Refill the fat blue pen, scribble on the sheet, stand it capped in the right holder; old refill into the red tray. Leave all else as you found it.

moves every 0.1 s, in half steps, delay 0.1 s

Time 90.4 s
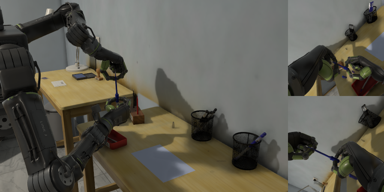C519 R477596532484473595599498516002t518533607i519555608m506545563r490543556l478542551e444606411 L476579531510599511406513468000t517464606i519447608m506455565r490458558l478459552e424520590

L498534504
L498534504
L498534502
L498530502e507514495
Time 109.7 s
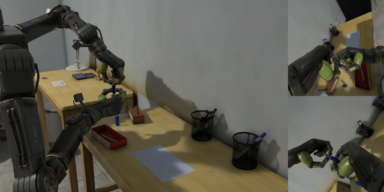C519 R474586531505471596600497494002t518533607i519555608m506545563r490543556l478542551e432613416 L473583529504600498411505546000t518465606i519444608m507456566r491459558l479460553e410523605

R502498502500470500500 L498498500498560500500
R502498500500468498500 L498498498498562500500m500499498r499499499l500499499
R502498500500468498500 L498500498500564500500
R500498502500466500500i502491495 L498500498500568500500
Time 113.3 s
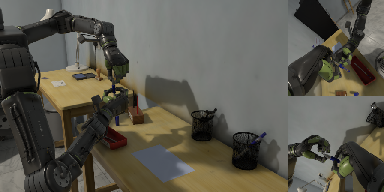C519 R474586531479471593598497521002t518533607i520555608m506545563r490543556l478542551e442606409 L474581529503600495447506585013t517472606i517433608m506456574r490460564l479461559e410530607

R498500498498532500500 L498498500500442500500
R496498500498530500500 L498498500500444500500
R496498500498530500500 L498498500500442500500
R496500500500532500500 L498498502500436500500
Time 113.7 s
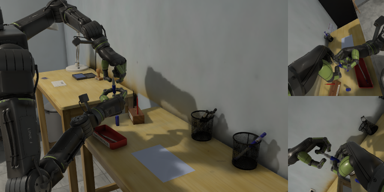C519 R474586531501472596600497498002t519533607i520555609m506545563r490543556l478542551e427614415 L473580530504600497417505555013t517472606i517433608m506456574r490460566l479461559e408516605

R496498500500536498500 L498498502500428500500
R494498499500540498500 L498498502500420500500
R494498501500544500500 L498498500500412500500e544472438
R496498502500548500500e456520568 L498498500500404500500
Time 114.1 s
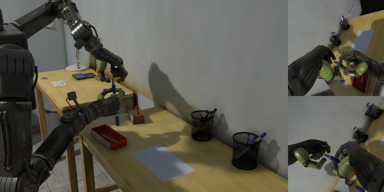C519 R475586531527472592596496471002t519533607i520555609m506545563r490543556l478542551e416618424 L473581530505600500400505504013t517472606i517433608m506456574r490460566l479461559e412511599

R496498502500550500500e482514567 L498498500500400500500
R496498500500552500500e493510572 L498496498500398500500
R496498500500552500500 L496498498500398502500
R496498502500548500500 L496500498500404502500e554540433
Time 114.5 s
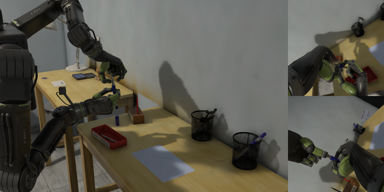C519 R475586530559472576578496438002t519533607i520555609m506545563r490543556l478542551e409622439 L473580531505600504423506436013t517472606i517433608m506456574r490460566l479461559e423506581

R496498502500530500500 L496500500502440502500
L496500502
L498498500500496500500
hold
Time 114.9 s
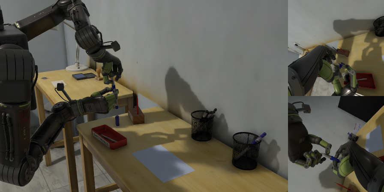C519 R475586530572472564565496424002t519533607i520555609m506545563r490543556l478542551e405622451 L473580531503600506451507413013t517472606i517433608m506456574r490460566l479461559e430511572

hold
L494508497503502492500t501495500i501505500e508520505
L490514497508502483500e514534505
L494510499505500486500i501506500e512532505
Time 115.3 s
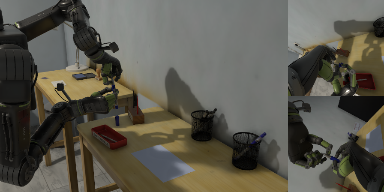C519 R475586530572472564566496425002t519533607i520555609m506545563r490543556l478542551e405622450 L472581530507599507451510413010t517471607i518435608m506456574r490460566l479461559e430512572

L498502500t500498500i501506500e505520507
L498500500500500498500i500506500e503518506
Lt499499500i500506500e503516506
Lt500497500i501506500
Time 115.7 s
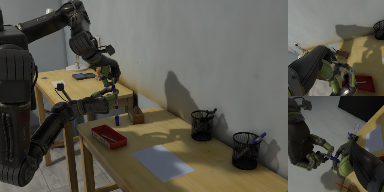C519 R475586530572472564566496425002t519533607i520555609m506545563r490543556l478542551e405622450 L472582530512599509451514414003t518467607i518442608m506456574r490460566l479461559e432518573

R500498500500498500500 L500498500500506500500t500501499i500501499
R502498500498480498500 L500500500504540502500t501498498i501503497m500500499r500500499e482478524
R502498500496460498500 L500498500506576503500t501495497i501505496m500500497r500500497l500500498
R500498498494452497500e552494412 L500498500508592503500t500493497i501506496l501500497
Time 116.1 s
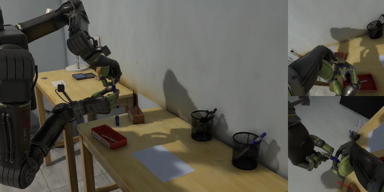C519 R476586530565472571573495432002t519533607i520555608m506545563r490543556l478542551e406622447 L472582530512599508435514425002t518467606i519444608m506456573r490460565l479461559e431517576

R500498500494450499500 L500498500508596503500i501506497m500500497r500500497e450508588
R502498500496450500500 L500498500508596503500t500494498i501508497m500500497r500500497l501499497
R502498500496450498500 L500498500508596503500m500500497
R504498500496452498500 L500498498508594503500m500500497r500500497l500500498e437512571
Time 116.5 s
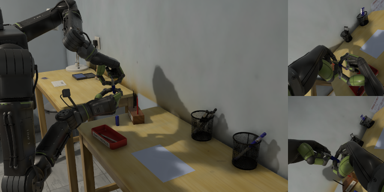C519 R475586531534475590593493463002t519533607i520555608m506545563r490543556l478542551e418620429 L473583530514599505402514486000t518466606i519444608m506456569r490460561l479461556e420517593

R504498500496454500500 L498498498506592503500t501494497m500500497r500499497l500500498
R502496498496460500500 L498498498506582503500e455494536
R502498498496464498500 L498498500504570502500i502508495m500500497r500499498l500499498
R502498500496470498500 L498498498504556502500
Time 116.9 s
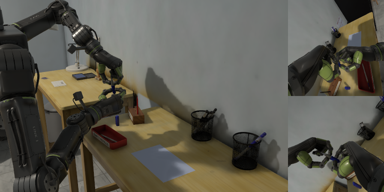C519 R474586531503477597599491495002t519533607i520555608m506545563r490543556l478542551e432613415 L473582530514599501413511548000t518466606i518444609m506456566r490459558l479460553e409518605

R504498500496476500500 L500498498502546502500
R502498500498480500500 L500498498502542500500m500499498r500499499l500499499
R502498500498480500500 L498500500504542500500
R500498502498478498500 L498500500504546500500
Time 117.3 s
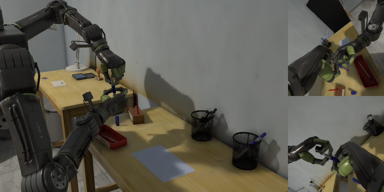C519 R474586531485479597599491513002t519533607i520555608m506545563r490543556l478542551e440607410 L473583529512599498435509575001t518466606i520444609m506456563r490459557l478459552e407518606

R502496502498474498500 L498498498504552502500r499499499l500499499
R502498502498470500500 L496500498506558503500
R500498502498468500500 L496500498506562501500
R502498502496466500500 L496500496506570501500e538544477
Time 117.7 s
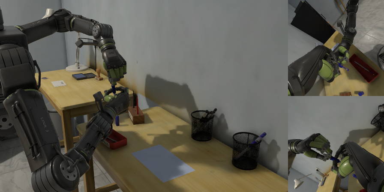C519 R474586531466481592594490532002t519533607i520555608m506545563r490543556l478542551e448601407 L473583529510600498469505595001t518466606i520444609m506455563r490458556l478458551e410528607

R502496502496462500500 L496500496506576503500
R502496502496456500500e593406517 L496498498508584503500e557524449
R500496502496452498500 L494500497508592503500
R498496504496450498500 L494500497508596503500e561504423
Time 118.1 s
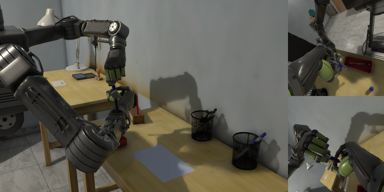C519 R474586531441484579581491558002t519533607i520555608m506545563r490543556l478542551e470582407 L473583529506600497526501597001t518466606i520445609m506455563r490458556l478458551e420536600

R498496504496452500500 L494498497508590501500
R498496502496468500500 L494498499508556501500
R496496502 L494498499504522500500
hold
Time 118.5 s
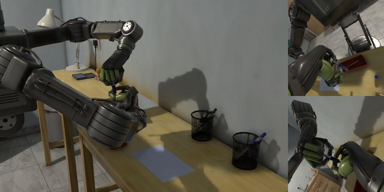C519 R474586531422486561563492578002t519533608i520555608m506545563r490543556l478542551e481570415 L473583528503600498570499571001t518466606i520445608m506455563r490458556l478458551e430537586

hold
L498498502t501495498i501505497r500499500
L498496502t500498499i500502499r500499500
L498494500t500501500i500499500r500501500
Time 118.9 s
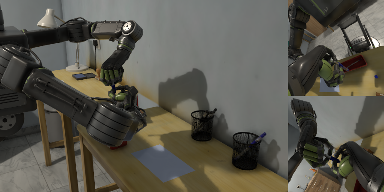C519 R473586531422487561562492578002t519533607i520555608m506545563r490543556l478542551e481570415 L472582528503600498571500570001t518466606i520445608m506455563r490457556l478458551e430537586

R496498502500502500500 L498490502502492498500t500504500i499497500r500501500
R496498500501520506500 L500490502500458500500t500506501i500495499
R494498499503540510500 L502492504498420504500t499509499i498489499m500501505r500501504l501502503e460496559
R492500499501548512500 L501494506496402504500t499507500i498491500m500501506l500501503e447488569
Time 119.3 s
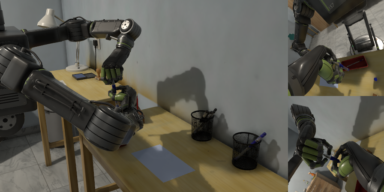C519 R474586531429484569570493571002t519533607i520555608m506545563r490543556l478542551e480571413 L473581528503600499555500584008t518471607i519441608m506455563r490458556l478458551e429536588

R494500497501548512500e429576467 L501494506494404503500t499500499i498495500m500500507r500501507l501502506
R494502497501544512500 L502496504494410503500t500497500m500500506r500501505l500501503
R494500499501538510500 L502494504494420501500m500500505r500501504l500500502
R494500499501534506500e393596504 L500496502496430502500m500501504r500500502l500500502e457460528
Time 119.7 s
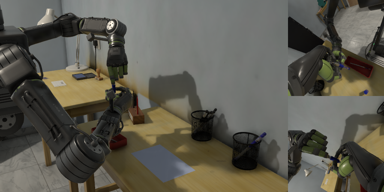C519 R474586531457478588590500544002t519533607i520555608m506545563r490543556l478542551e464587406 L473581529501600497489503599013t517473606i517434608m506456571r490460563l478460556e418533602

R496498498502534504500 L498496502496434502500r500500502
R496498498502534502500 L498496502498436500500m500500501
R496500500500534500500 L498496504500438500500l501500501e474424494
R498502500498530500500 L500498502500442500500r500500501
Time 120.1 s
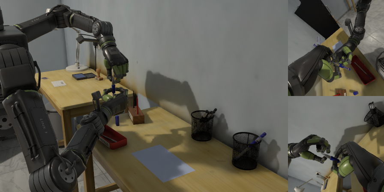C519 R474586531480476595598502521002t519533607i520555608m506545563r490543556l478542551e446603407 L473580529503600496444505583012t517472606i517434608m506457574r490460565l478460558e410523606

R496500500498528500500 L498498500498446498500l500500501
R496500500500526500500 L496498500498450498500
R494498499500524500500 L496496502500452500500l500501501
R496498500500526500500 L498498502500448500500
